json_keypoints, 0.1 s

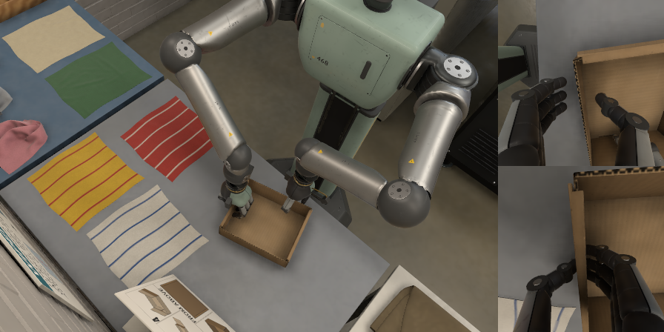R 462 -67 21, -1 2 -100, -22 98 2, 3, tips 0 -10 142, 23 11 145, 0 11 145, -23 11 145. L 339 72 44, 5 1 -100, 100 -1 5, 44, tips 0 32 145, 23 -30 147, 0 -30 147, -23 -30 147. Base. Camera 917 223 1202, -44 -25 -86, -61 78 8
{"right": {"points": [462.3, -69.5, 141.4, 464.2, -78.3, 21.2, 459.1, -55.7, 21.7], "thumb": [0.0, -10.0, 142.0], "index": [23.0, 11.4, 144.8], "middle": [0.0, 10.9, 144.8], "ring": [-23.0, 10.7, 144.9]}, "left": {"points": [333.1, 71.0, 163.9, 370.7, 71.4, 45.5, 306.4, 71.9, 42.6], "thumb": [0.0, 31.8, 144.7], "index": [23.0, -30.5, 147.0], "middle": [0.0, -30.2, 146.6], "ring": [-23.0, -29.6, 146.9]}, "base": [0.0, 0.0, 0.000]}

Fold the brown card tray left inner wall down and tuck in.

{"right": {"points": [461.9, -68.9, 136.0, 463.6, -76.2, 15.9, 459.2, -56.7, 16.3], "thumb": [0.0, 10.1, 132.0], "index": [23.0, -1.1, 139.8], "middle": [0.0, -1.9, 139.0], "ring": [-23.0, -1.2, 139.1]}, "left": {"points": [334.1, 70.8, 163.3, 372.1, 71.3, 44.9, 306.9, 71.8, 42.0], "thumb": [0.0, 32.0, 144.5], "index": [23.0, -31.2, 146.9], "middle": [0.0, -30.9, 146.3], "ring": [-23.0, -30.1, 147.0]}}
